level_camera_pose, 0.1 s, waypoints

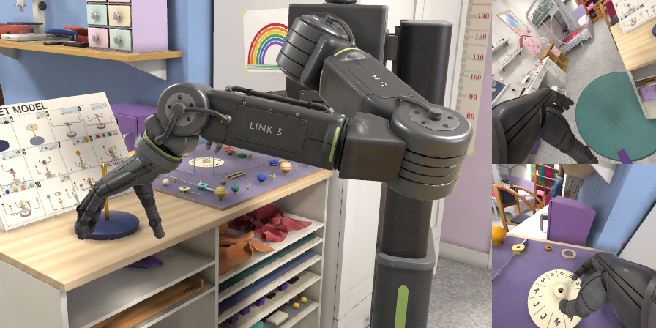R -100 468 1839, -38 90 -22, -51 0 86, 23, tips 13 14 104, 13 64 105, 5 37 62, -8 34 55, -18 32 50. L -164 309 745, 0 100 0, 100 0 -8, 81, tips 13 10 103, 18 -89 104, 3 -90 105, -11 -90 102, -24 -88 86. Base. Camera 525, 1 27 96, 100 -2 0
R475617710462590478449500586023t500500500i500500500m500500500r500500500l500500500 L459577436500600500600500492081t500500500i500500500m500500500r500500500l500500500 B500500500

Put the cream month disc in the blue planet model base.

R473619710462590478449500586024m500500501
